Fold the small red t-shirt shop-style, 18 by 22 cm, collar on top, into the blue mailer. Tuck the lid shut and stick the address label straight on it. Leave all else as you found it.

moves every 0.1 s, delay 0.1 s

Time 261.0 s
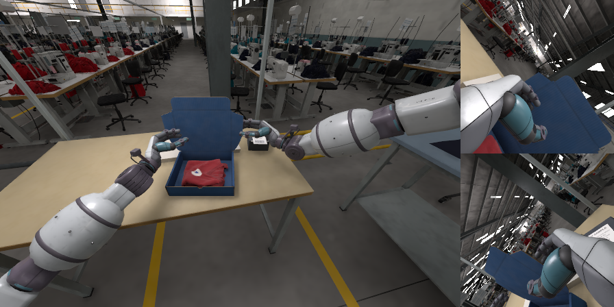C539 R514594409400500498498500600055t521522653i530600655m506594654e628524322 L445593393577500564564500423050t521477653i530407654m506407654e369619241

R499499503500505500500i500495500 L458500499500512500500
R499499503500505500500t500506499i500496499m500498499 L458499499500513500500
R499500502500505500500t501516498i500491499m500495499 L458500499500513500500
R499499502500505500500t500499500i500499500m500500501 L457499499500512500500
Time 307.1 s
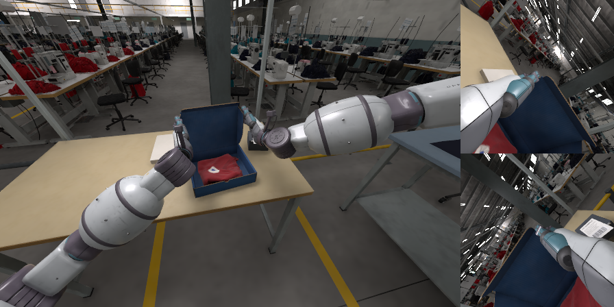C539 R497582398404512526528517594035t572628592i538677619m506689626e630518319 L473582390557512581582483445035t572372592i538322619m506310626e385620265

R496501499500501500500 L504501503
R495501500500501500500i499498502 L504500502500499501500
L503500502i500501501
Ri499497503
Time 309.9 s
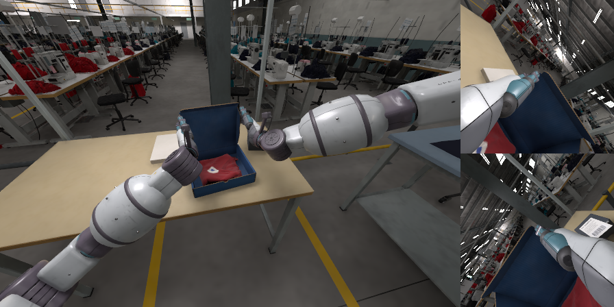C539 R495582397405512530532516593036t572628592i538678619m506690626e627517321 L475582390555513583583483447035t572372592i538322619m506311626e389622267

R497502491 L503502493i499505506
R497502491500498500500i499495505 L503502493500502500500
R497502491i499494506 L503502493501503500500i499505506m500500501
R498503490500498501500i498493507 L503502492
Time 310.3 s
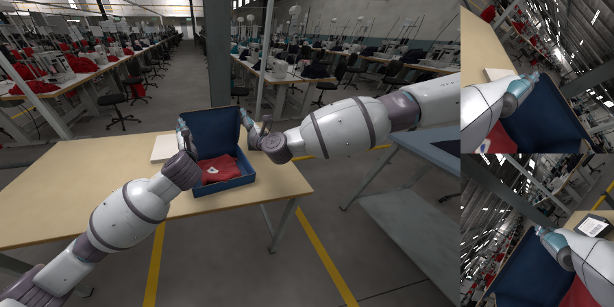C539 R495583394405512530532516593036t572628592i538679618m506690625e628517320 L476583387555512582583485447035t572372592i538322619m506311626e388622265

R498503489500498501500 L503502492
R498503489i498493508 L503503492i498506507
R498503489500498500500i498493508m500499502 L502503492500503500500e493499494
R497503489i498492508 L502503492501503500500m500501501e492498494
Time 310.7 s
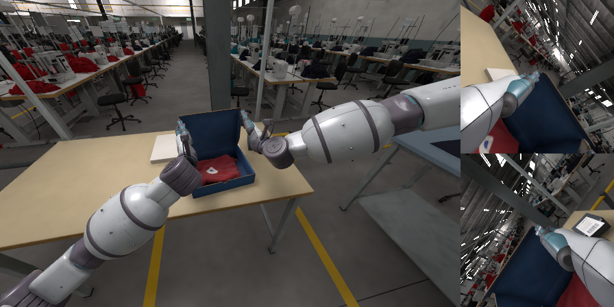C539 R496583390406512531532515593036t572628592i538678618m507690625e629518320 L476584383556512582583485446036t572372592i538322619m506310626e387624262

R497503489500499501500i498492509m499498502 L502503493m500501500
R497503490m499500500 L503503493m500501500
R497504491i498492509 L503503493500503499500m500500499
R497504491500498500500m500499501 L503504493m500499499
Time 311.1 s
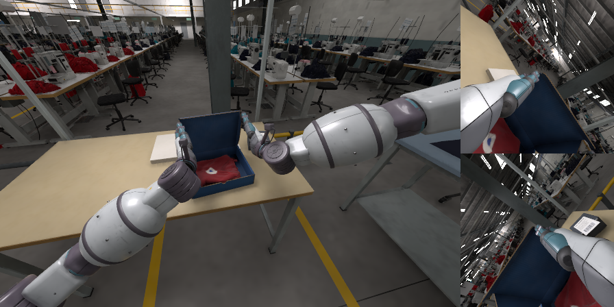C539 R496584386406511532534514593036t572628592i538678618m506690625e630519319 L477584380556511582582486445035t572372592i537323619m506311626e386624260

R496504491m500499501 L502504493
R496503491500498501500 L502503493500502500500
R496503491m500500499 L502503493500503500500i498506506
R497503490 L502504493e493498493
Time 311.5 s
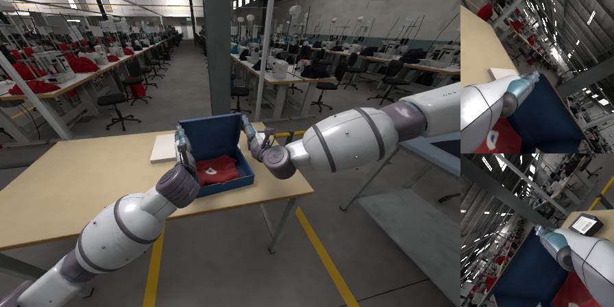C539 R496585383406510533534513593036t572628592i538678619m506690626e630520320 L477585377557511581582486444036t572372592i537322619m506310625e385625257

R497504490500498500500e503506499 L502504493e494498493
R497504491i497491509m501500500 L502504493501502500500e495500493
R497505491m500500501 L503505494
R497505491499498501500 L503505494500503499500
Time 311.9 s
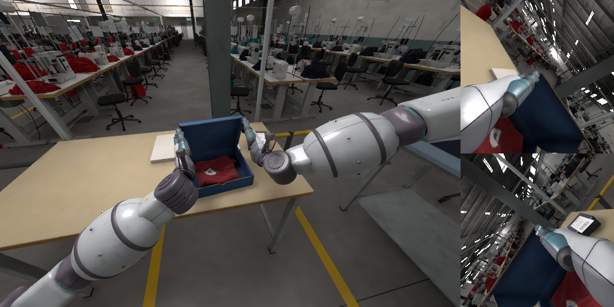C539 R496587380406510534535513593035t572628592i538677619m506690625e630522320 L477587374558510581582488443035t572372592i538323619m506310625e383625255

R496504491500498501500i497492509 L502504494500503499500
R496504491 L502505493i499506507
R496505491i497492509 L502505493500503500500
R497505491499499501500 L502505493
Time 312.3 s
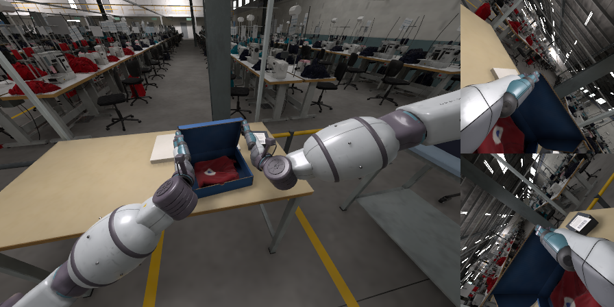C539 R496588377407510534535512593036t572628592i538678619m506690626e631524320 L477588371558509581581488443036t572372592i538322619m506310625e383626252

R497505491 L502505494i498507507
R496505492500498500500 L502505494e500505490
R496505492t499501500i497492508 L502505494500503499500i497506507e502508487
R496505492500498500500t502500500 L502505494501503499500e503510486
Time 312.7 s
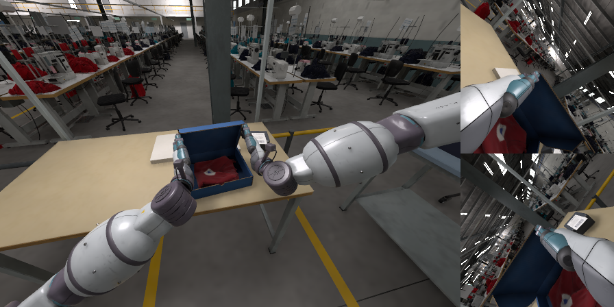C539 R497590374407509536536512592035t572628592i537677620m506690626e630525320 L477590368559509580581488442035t572372592i538323620m506310625e382628249

R497505491t501500500i498492508 L502506494e502508488
R496504492500498501500 L501506494500502500500i497506506e499504490
R496504492t501500500 L501506494i497505505
R496504492i500494506 L501506493500502499500
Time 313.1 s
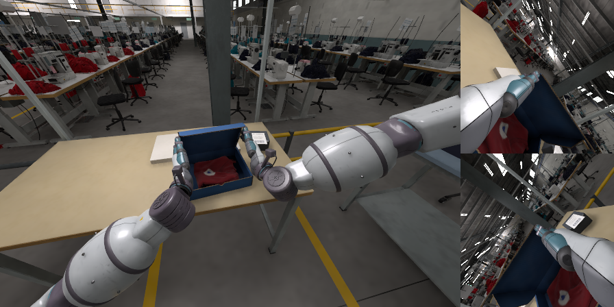C539 R496592371407508536537512592035t573628592i536676621m506690626e630527321 L477592365560509580580490441035t572372592i538324621m506310625e383631244

R497505492500499500500t502499500 L502506493500503499500
R497506491501499500500 L501506493
R496506491t499500500i500495505 L501507493500502499500
R496505492t498500500i501495505 L501507493500502499500
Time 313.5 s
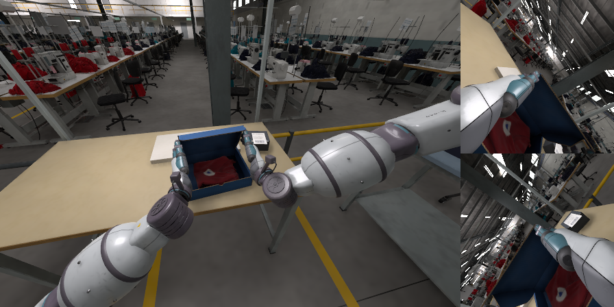C539 R496594367407508537538511592035t574627592i536676621m506690626e629529322 L477594362561508579579490440035t572372592i538323620m506310625e383632240

R497505492t498501500i501496505 L501507493
R497506491501499500500i501496505 L500507493500502500500i497504504
R497505493 L501506494e494498494
Ri500496504
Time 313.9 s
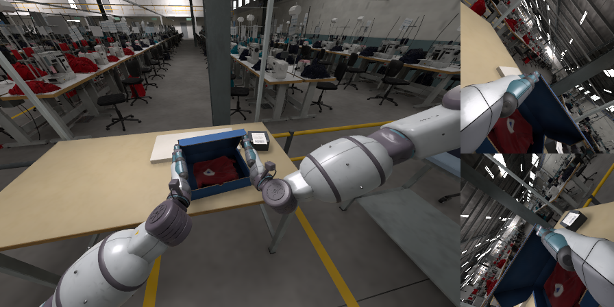C539 R496596364408508538538510592035t572628592i538677620m506690626e628531323 L477596359562508578579491439035t572372592i537324621m506310625e382633236

hold
Rt501499500 Li497503504
hold
R498501498 L501502499i497503504
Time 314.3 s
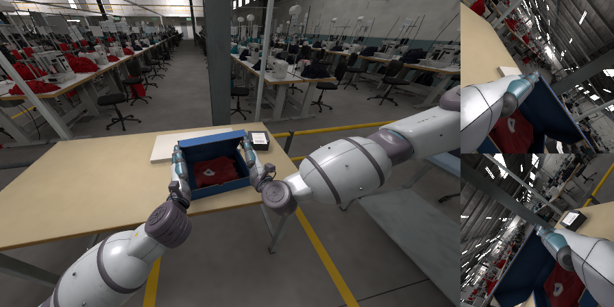C539 R496596364408507538538510592035t572628592i538677620m506690626e628532323 L477596359562508578579491439035t572372592i537323620m506310625e381632236

R498504496t500500501 L502505497500501499500i498503503
R499506494501499500500 L503507495
R499506494t499501500 L503508494500501498500e506509487
R499506494 L503507494e510512485
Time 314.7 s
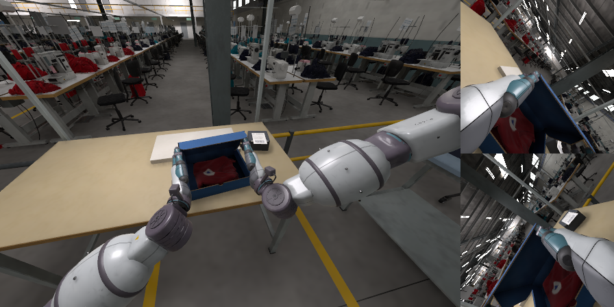C539 R496598362408507538538510592035t572628592i538677620m506690626e627533324 L477598358562508578579491439035t572372592i537323619m506310625e381633234

R499506494501499500500t501500499i499496504 L503507494e511513484
R499507494t500500499 L502507494
R499507494t502499500 L502509494500500499500
R499507494t501499500 L502508494501500499500
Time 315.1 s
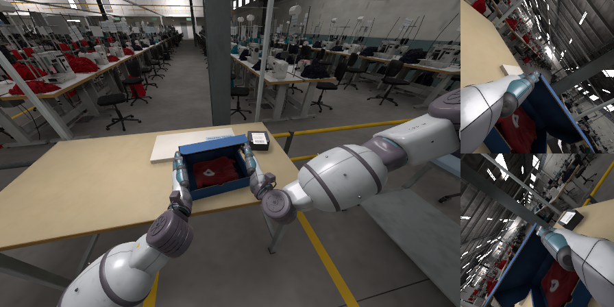C539 R496601360408506538539509592034t572629591i537677620m506690626e626536324 L478600355562507578578491439035t572372592i537323619m506310625e385638228

R500507494 L503508494
R500507494501499500500 L502508494
R500507494t500500501 L502508494500501500500i499503504m500501501
R499507494501498500500 L502508495
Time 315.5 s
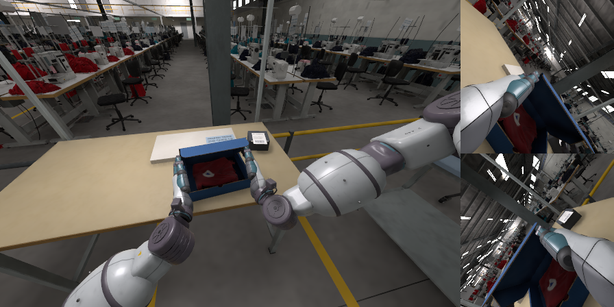C539 R497603358408506539539508592035t572628591i537676620m506690626e626538325 L478603353562506579579491439035t572372592i537323620m506310625e386639224

R499507495501498500500t502500500 L502508495500501499500
R499508495t501500500 L502508495500501499500i498502502
R500508495 L502509495e505505488
R500507495501499500500t499500500 L502508495501501499500e508508485
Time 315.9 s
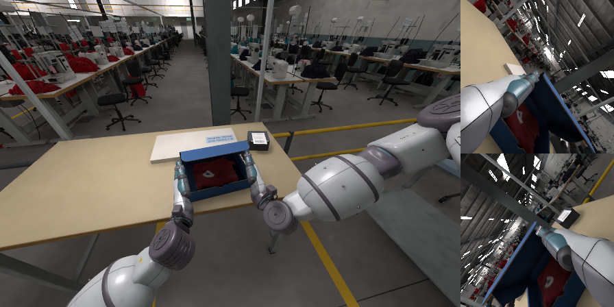C539 R497606355408506538538508592035t574628592i537676620m506690626e626541325 L479606351562506578578492439035t572372592i537323620m506311626e387640221

R500507495 L502508495i499503502e510510484
R499506496 L501506496e508507488
Ri500498503 L501503498500500500500
hold
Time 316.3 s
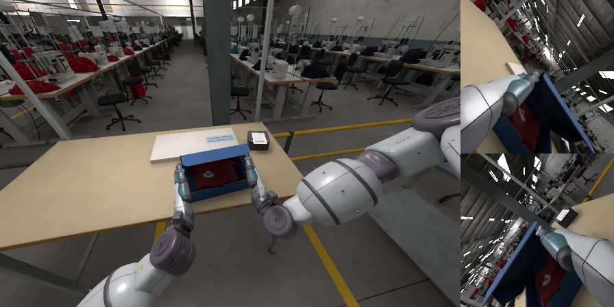C539 R497609354408505538538507592035t573628592i537676620m506690626e625544326 L479609349562505578578492438035t572372592i537324620m507311626e390643215

Li499501502
Ri500498502
Li499502503
L499500499499502499500
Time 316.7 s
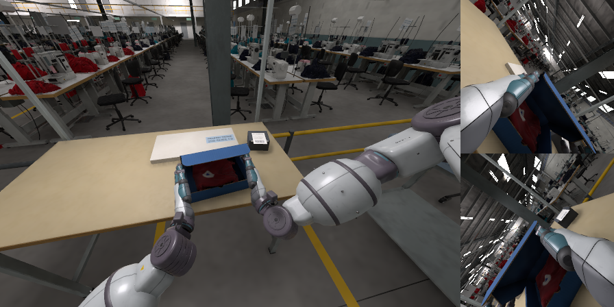C539 R497609354408505538538507592035t573628592i538677620m506690626e625544326 L479609349562505578579493439035t572372592i537323619m507311626e391644215

Ri500498502 L498498497497505498500
L497496496496506498500
L496496496496506498500
L497497496496506498500
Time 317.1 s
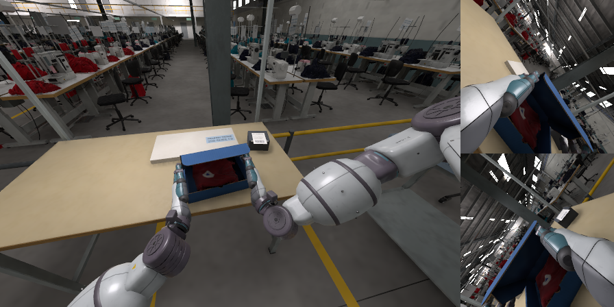C539 R497609354408505538538507592035t573628592i538677619m506690626e625544326 L479608347566506575575489435035t572372592i537323620m507310626e386641215

R500500500 L497496495496507497500
L498495496495506497500
L498493498493504497500i499501502
L499492500492503497500m499500501
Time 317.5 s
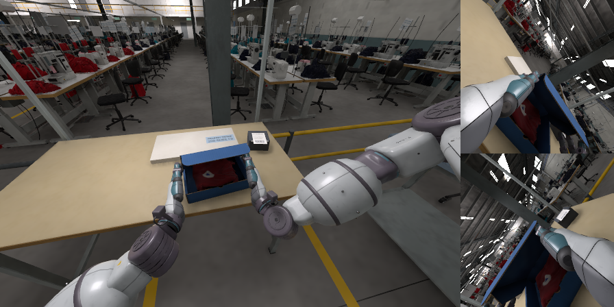C539 R497609354408505538538507592035t573628592i538677619m506690626e625544326 L477606345572508569569482430035t572372592i537324620m507310625e379635216

L499491501492503497500i499501501e485484516
L498493501492503497500i499503503e486484516
L498492500491502497500i499503502m500501500e487485515
L499492500491502497500i499501501m501499499e489486515
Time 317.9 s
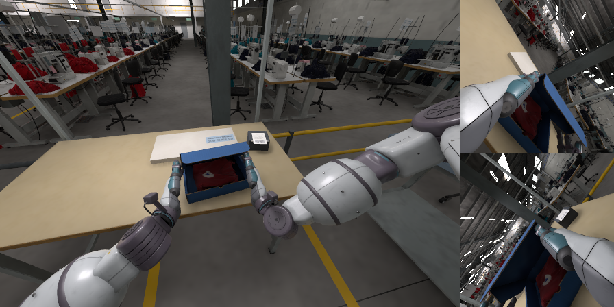C539 R497609354408505538538507592035t573628592i538677619m506690626e625543326 L477603345574512566566471431035t572372592i538323620m506310626e373630221

L499491500492503497500m501500499
Ri500498502 L499493501492503497500
L498492501491503497500
L499492501491502497500
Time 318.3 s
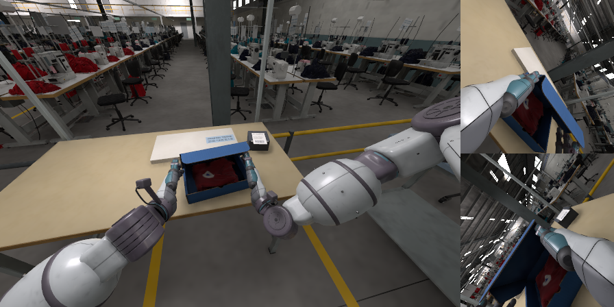C539 R497609354408505538538507592035t573628592i538677619m506690626e625544326 L476600345577517562563460433035t572372592i538322619m507311626e370625227

L499492503492501497500
Ri499498503 L499493504492501497500
L499493505491501497500
L500493505491501497500e496489519
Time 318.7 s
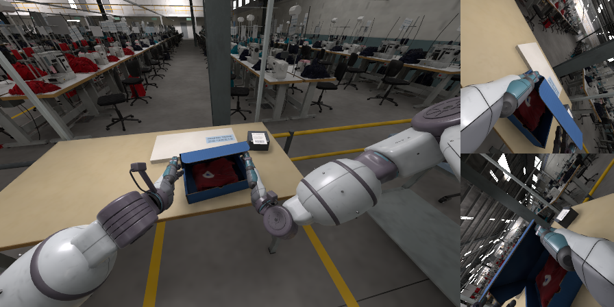C539 R497609354408505538538507592035t573628592i538677619m506690626e625544326 L475597346578521559560450438035t572372592i538322619m507311626e368621233

Ri499498502 L500493505491501497500i499502503
L499493505491501497500
L499493505491501497500
L499493505491501497500i500501501
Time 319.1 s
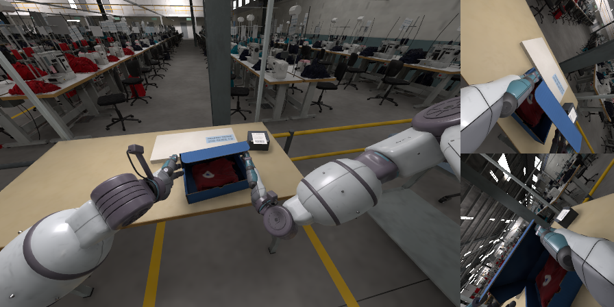C539 R497609354408505538538507592035t573628592i537677620m506690626e625544326 L475594348579525556558440445035t572372592i537322619m507311626e367617240

Ri500499502 L500493505491501497500i500501501
L500493505492501497500
L499493505492500497500i499501501
Ri499497504 L499493505491500497500i499502501
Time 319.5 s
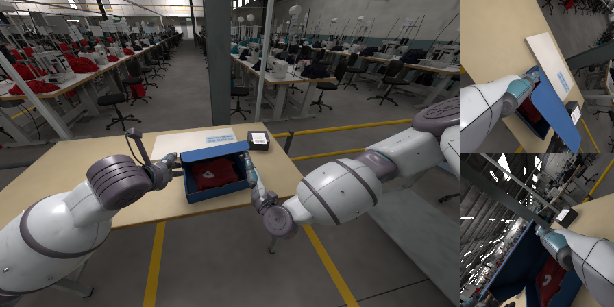C539 R497609354408505538538507592036t573628592i538678619m506690626e625544326 L475591349580528553555431453036t572372592i538322619m507311626e368614247

Ri499496505 L499493505491501497500
Ri499495505 L500495503494501498500i499503503
Ri500499500 L500498502497501499500i499504504
Li498504504
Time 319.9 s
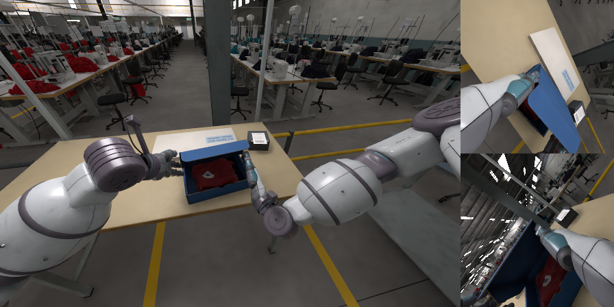C539 R497609354408505538538507592035t573628592i537675622m506690626e625544325 L474589350581531550553425460035t572372592i538322618m507311626e368611252

Li498504504
Li498504504
Ri500499501 L501500500
Li499503504
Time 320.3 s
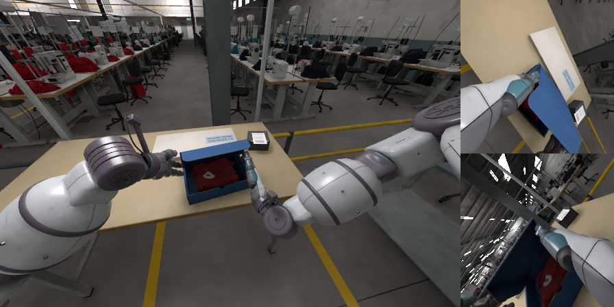C539 R497609354407505538538507592036t573628592i538677619m506690626e625544326 L474589351581531549553425460034t572372592i537325620m507311626e368611253

hold
hold
Ri500498502 Li500502502
Lt501500500i500500501
Ri499498503 Lt502502499
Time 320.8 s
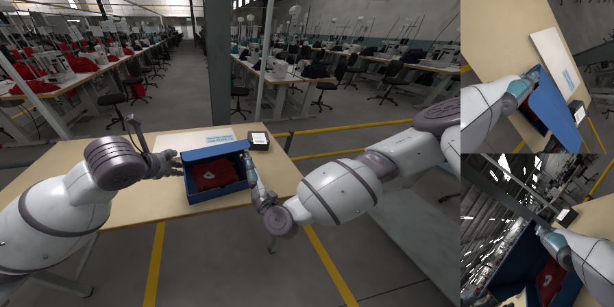C539 R497609354407505538538507592036t573628592i538678618m506690626e625544326 L474589351581532549553425460034t572372592i537325622m507311626e368611253

Ri499497504 Lt502502499i500500501
Lt502502499i500501501
Ri500498503 Lt503503499
Lt504503499
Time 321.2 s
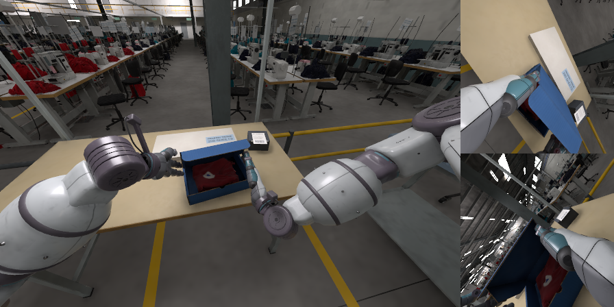C539 R497609354408505538538507592035t573628592i537677619m506690626e625544326 L474589351581531549553425460036t574374591i537324621m507311626e368611253

Lt504503499
Lt505503499
Ri499497503 Lt507504499
Lt508505499
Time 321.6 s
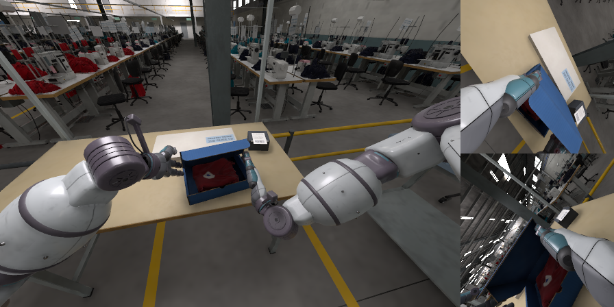C539 R497609354408505538538507592036t573628592i538677620m506690626e625544326 L474589351581531549553425460040t579377590i537324621m507311626e368611253

Ri499498502 Lt509505499
Ri499499501 Lt510506499
Lt511506498
Ri500499500 Lt511507499
